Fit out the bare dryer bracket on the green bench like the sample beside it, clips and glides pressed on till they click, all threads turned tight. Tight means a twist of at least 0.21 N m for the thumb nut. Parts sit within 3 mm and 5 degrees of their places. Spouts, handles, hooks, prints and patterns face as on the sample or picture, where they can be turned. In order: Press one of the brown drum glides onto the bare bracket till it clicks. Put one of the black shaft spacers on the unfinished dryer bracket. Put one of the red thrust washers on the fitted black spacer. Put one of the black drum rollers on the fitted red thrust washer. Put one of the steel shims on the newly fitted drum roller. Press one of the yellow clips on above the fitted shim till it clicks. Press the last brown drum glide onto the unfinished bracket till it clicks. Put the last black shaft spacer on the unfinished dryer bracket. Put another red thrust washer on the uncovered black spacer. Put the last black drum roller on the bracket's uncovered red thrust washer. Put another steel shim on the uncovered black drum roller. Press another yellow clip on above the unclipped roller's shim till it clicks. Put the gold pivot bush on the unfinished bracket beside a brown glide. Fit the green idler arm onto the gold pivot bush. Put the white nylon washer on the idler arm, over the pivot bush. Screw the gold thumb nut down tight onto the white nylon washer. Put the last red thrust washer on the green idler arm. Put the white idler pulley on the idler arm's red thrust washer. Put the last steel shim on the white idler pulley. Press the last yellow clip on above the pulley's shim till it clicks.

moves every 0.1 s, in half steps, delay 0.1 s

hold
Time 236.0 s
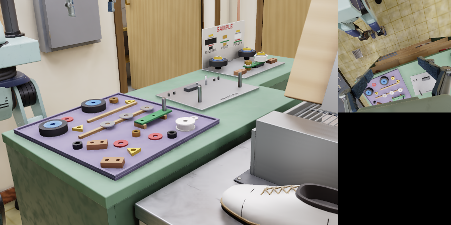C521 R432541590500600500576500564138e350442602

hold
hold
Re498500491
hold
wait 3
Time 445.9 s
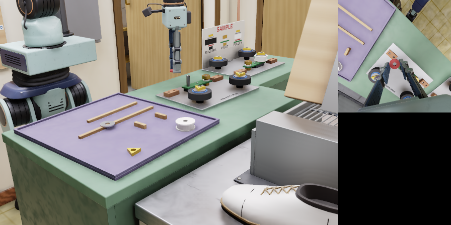C521 R503579558499600500484500599033e432456568

R542514526499520498500
R520522513500514500500
R508516505502508499500
hold
hold
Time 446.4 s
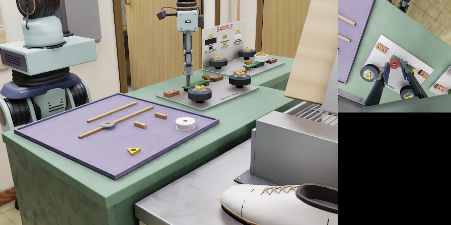C521 R511583563500600501498499600033e440461570

hold
R500502500
R500504500
R500508500
R500512500
R500512500
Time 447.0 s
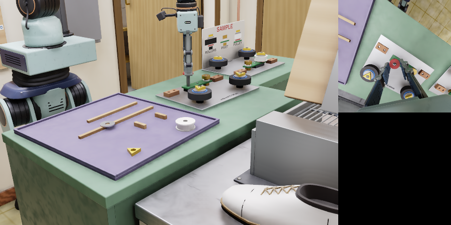C521 R511584563500600501498499600033e441461570

R500506500499500498500
hold
hold
hold
R500516500
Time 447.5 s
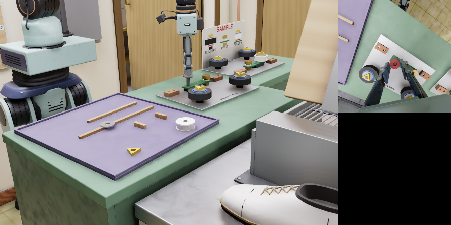C521 R511585563501600500498500600033e441461570

R500530500
R500536500
R500532500
R500524500
R500514500
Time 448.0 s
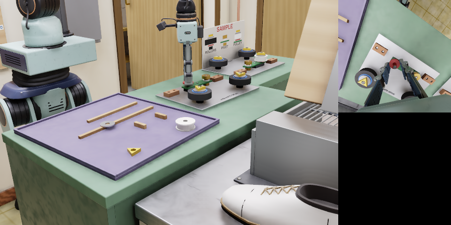C521 R511592563501600500498500600033e444464569

R500506500
hold
hold
R501500502500500500510
hold
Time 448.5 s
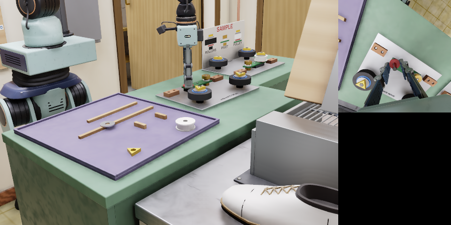C521 R511594563501600500498500600033e445465569

R500502500
hold
R500486500
R500460500
R499442484500502500500
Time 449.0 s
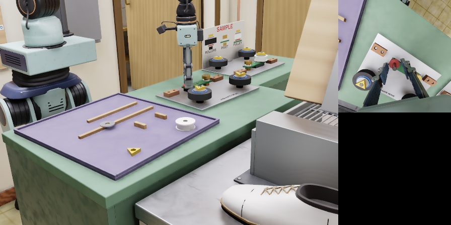C521 R511593563501600500498500600044e444465569

R496440455500508500500
R493456424501512502517
R492480404501516502500
R492498395500516500500
R492502392500516500500
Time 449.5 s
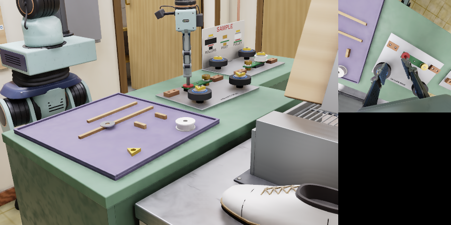C521 R510581549501600501506499600054e438461565

R493500389498518501500
R494500391498518501500
R492500392499516498500
R492500392499516498500
R492500392500516500500
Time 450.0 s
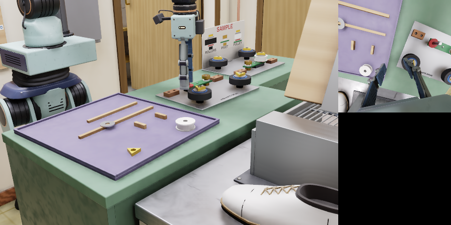C521 R508581519500600501522499598061e439468553

R493502394498516501500
R492512399497516499500
R495526412499516498500
R496538432499516498500
R499544463498512501500
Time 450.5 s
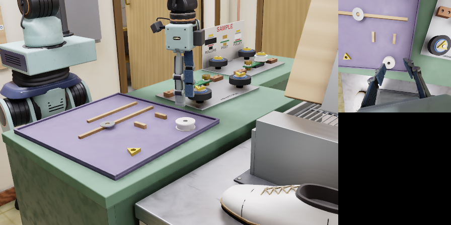C521 R506583491501600501537499593061e441481541

R500534488497508499500
R500516500
hold
hold
hold
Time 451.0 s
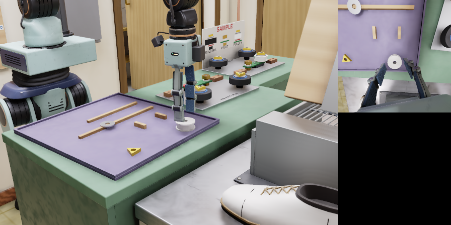C521 R505590486501600500543500590061e442486538

R503518501
R503536501
R502538499
R500526500
R500514500
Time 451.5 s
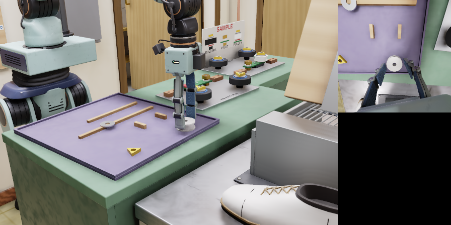C521 R506596486501600500543500590061e443489537

R500510500
hold
hold
R500500500500500500482
hold
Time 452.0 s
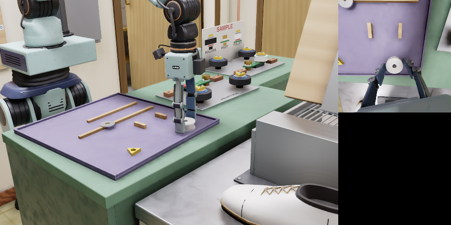C521 R506598486501600500543500590061e444490536

hold
hold
hold
R499500498500500500493
R499500498500500500504
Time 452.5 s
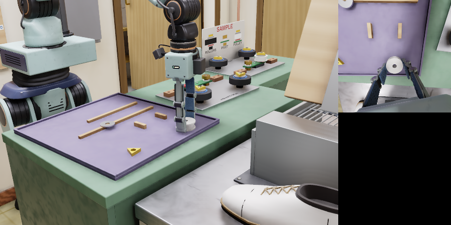C521 R506598486501600500543500590048e444490536

R500500500
hold
hold
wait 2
R500480500
R500454504
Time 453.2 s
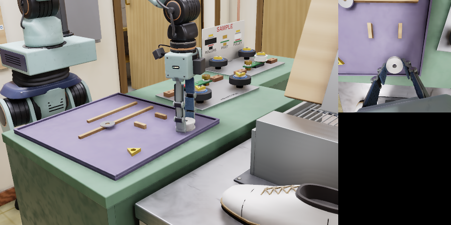C521 R506598486501600500543500590048e444490536

R500426519
R502416541501500502500
R506432571
R509460598501502502500
R509484610
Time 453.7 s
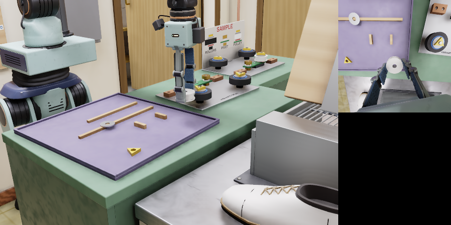C521 R506581498501600500543500590048e441477544

R507496611
R508500612
R508500612
R508500612503502501500
R508500612
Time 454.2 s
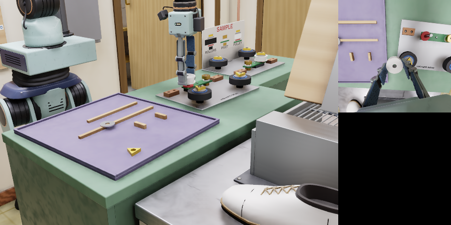C521 R509579529501600500544500590048e439465559

R509500610500502500500
R509500610
R507502599500502500500
R505508581
R505516553
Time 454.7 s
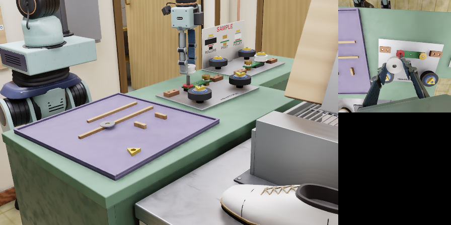C521 R510580557500600499545501589048e440459572

R502524529
hold
R501504502
hold
hold
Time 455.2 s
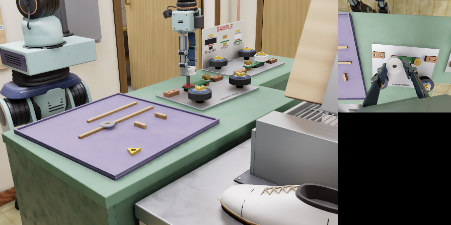C521 R511583563500600500546500589048e441460575

hold
R499504498
R499508498
R499512498
R500510500
R498506501
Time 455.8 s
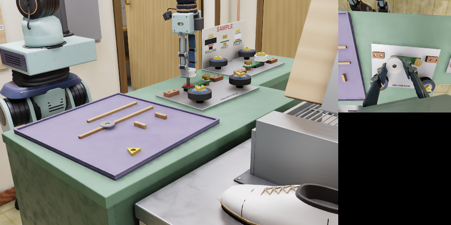C521 R511585563500600500546500589048e442461575

hold
R500500500
hold
R500502500
R500512500
R500524500
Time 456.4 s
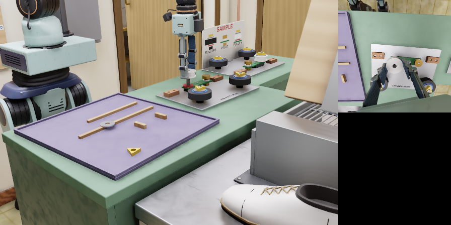C521 R511586563500600500546500589048e442461575

R500530500
R500528500
R500522500
R500514500
R500506500
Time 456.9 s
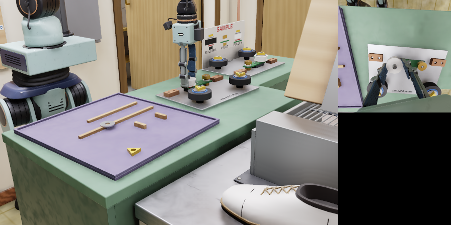C521 R511593563500600500546500589048e446464574

hold
hold
R500502500500500500510
hold
hold
hold
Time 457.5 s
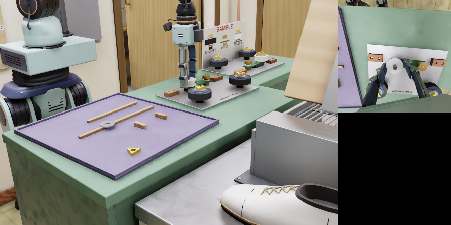C521 R511593563501600500546500589058e446464574

R500484500
R500458500
R489442486500496500500
R469446461501488502500
R450464437501480502491
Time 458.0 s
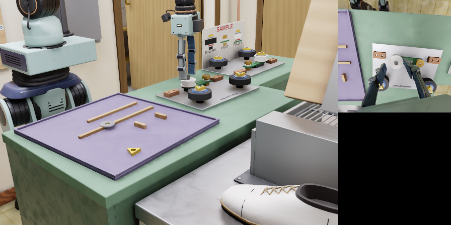C521 R509584561501600500543500590058e442461574

R438484423500476500500
R433496417500474500500
R431500415500474500500
R430500414501474502500
R431500415501474502500
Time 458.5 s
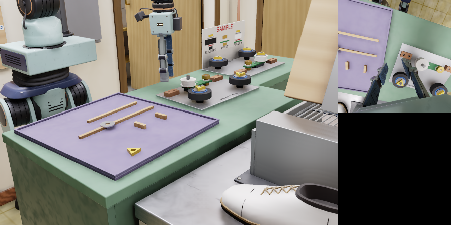C521 R492581539501600500521499598049e429455566

R433500414498474501500
R434500416498474501500
R431502415498474501500
R431502415500474500500
R431500415500474500500
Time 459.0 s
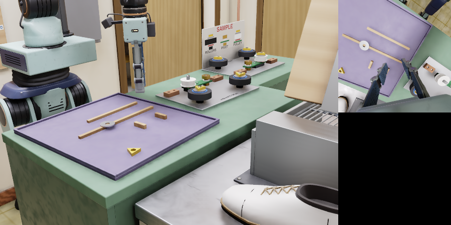C521 R473581516501600501497500600049e419454556

R433500414498474501500
R436506419498474501500
R442518428500474500500
R456530445498478501500
R476540468498482501500
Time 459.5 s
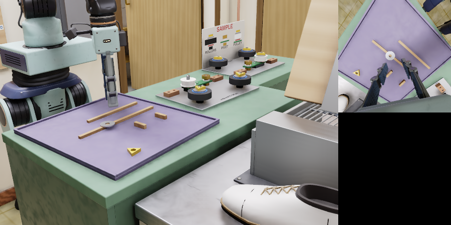C521 R456584494501600501472499596049e410457545

R493532488498488501500
R498516497
hold
hold
R501500502
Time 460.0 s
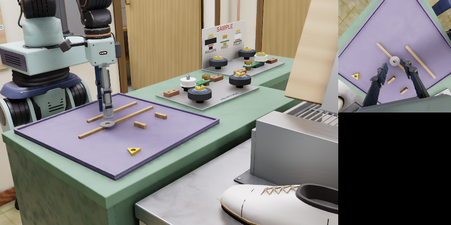C521 R454589491501600500466500594049e410461540

hold
R500502500
R500518500
R501534502
R501534502
R500524500
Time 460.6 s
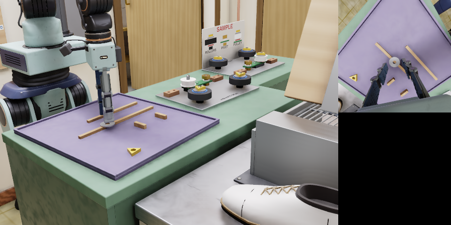C521 R454593492500600501466500594049e411462539

R498516501
R500508500
R500504500
hold
hold
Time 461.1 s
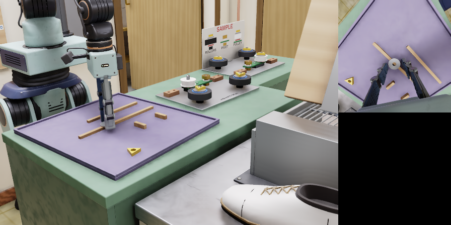C521 R454597492501600500466500594049e412464537

R499500498500500500483
hold
R500500500
hold
hold
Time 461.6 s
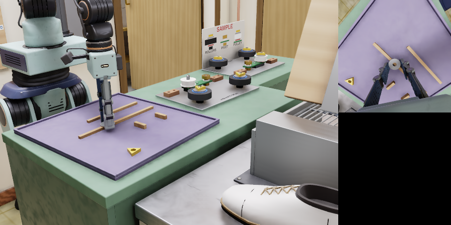C521 R454597492501600500466500594038e412464537

R500500500500500500493
R500500500500500500504
hold
hold
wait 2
R500478500500502500500
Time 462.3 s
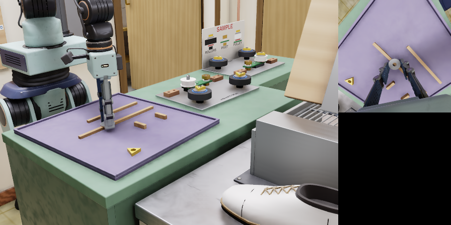C521 R454597492501600500466500594038e412464537

R502454503500506500500
R514432519500514500500
R532424541500520500500
R551442565500524500500
R564470581502526499500
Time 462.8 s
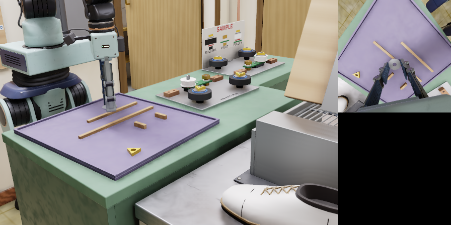C521 R457584496501600500475500597038e411457546

R570492586503526501500
R571498588501524502500
R572500590500524500500
R571500588502524499500
R571502588502526499500
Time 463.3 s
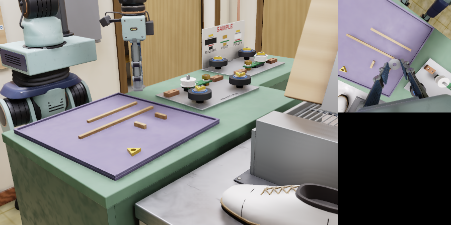C521 R476580519500600500498500600038e419454557

R570502586502526499500
R571500588500524500500
R571498588500524500500
R571500588501524497500
R570500586501526497500
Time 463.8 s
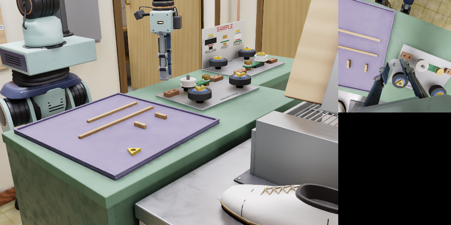C521 R495580543499600500522500598038e430455567

R563504579502526499500
R553508566500524500500
R534518540500520500500
R518522522501514497500
R507516507
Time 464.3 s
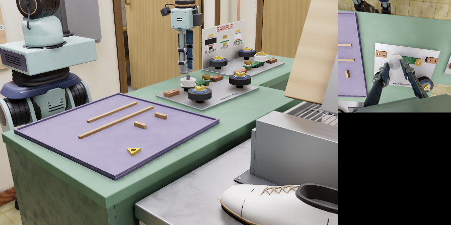C521 R510582562499600500543501590038e441459575

hold
R497500499500500500500
hold
hold
R500502500
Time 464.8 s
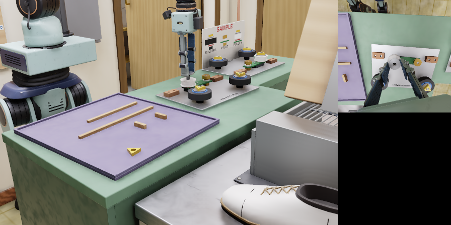C521 R511584563501600500546500589038e441460575

R500506500
R497510499
R497512499
R500512500
R500512500
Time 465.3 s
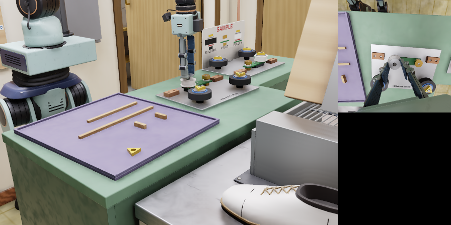C521 R510586563501600500546500589038e442461575

R500510500
R500510500
hold
R500500500
hold
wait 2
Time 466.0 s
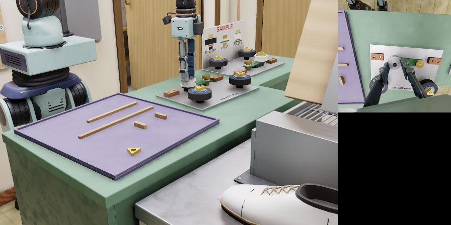C521 R510588563501600500546500589038e443462574

hold
hold
R500500500500500500510
hold
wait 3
R498486497500502500500
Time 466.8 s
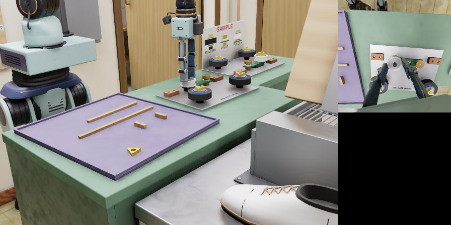C521 R510588563501600500546500589048e443462574

R496462490500504500490
R489458462500508500500
R477474428500514500500
R469492404501516502500
R468498398501516502500
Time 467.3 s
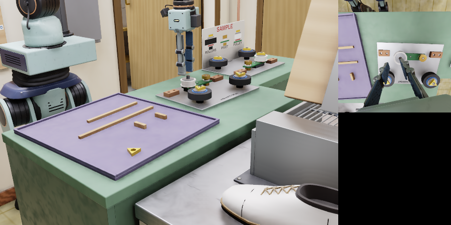C521 R508581555501600500551500586038e439459573

R468500398500516500500
R466500399500516500500
R467500401500516500500
R469500400500516500500
R469500400498516501500
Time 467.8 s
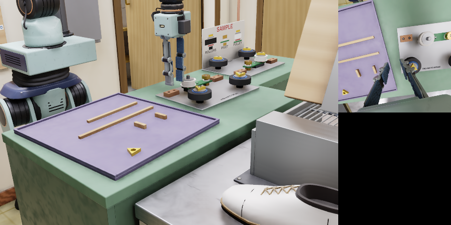C521 R499581527500600501564499577038e435461562

R468500398497516499500
R468500398499516498500
R467500401500516500500
R469500400498516501500
R467502401498516501500
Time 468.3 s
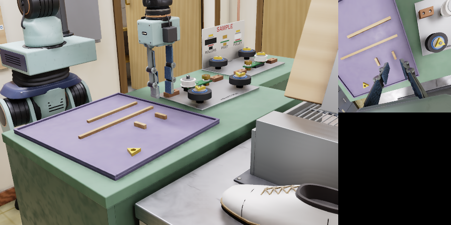C521 R490581499501600501575499566038e433466550

R467502401500514500500
R468500398499516498500
R469500400497516499500
R467502401498516501500
R471512407500516500500
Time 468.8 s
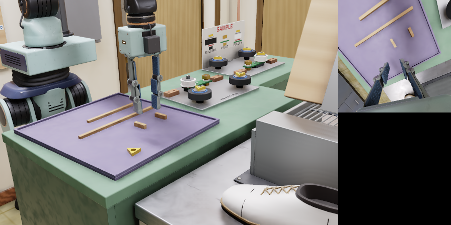C521 R481581472500600500584499554038e432477536

R475526417499516498500
R480538442497512499500
R491542470497510499500
R498532489
hold
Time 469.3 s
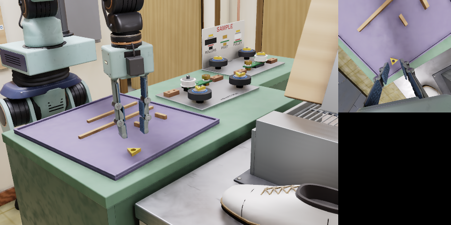C521 R475588453501600501590499543038e431492525

hold
R501500502
hold
hold
R500518500
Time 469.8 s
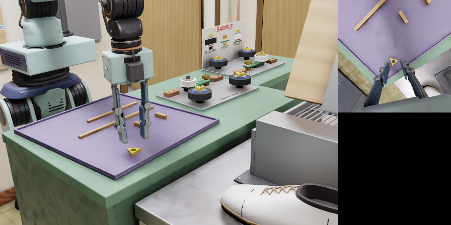C521 R475590453501600500591499542038e432493525

R500534500
R500536500
R500526500
R500516500
R502510499
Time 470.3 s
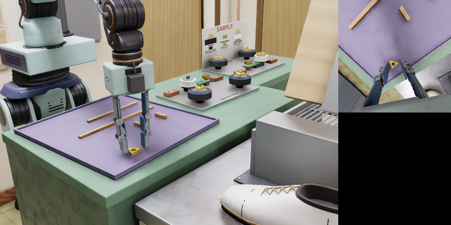C521 R475597453501600500591499542038e432496524

hold
hold
R500498500500500500478
hold
hold
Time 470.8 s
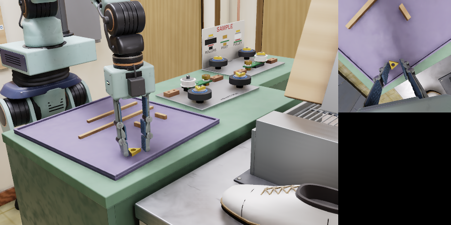C521 R475598453501600500591499542038e433496523

hold
hold
hold
hold
hold
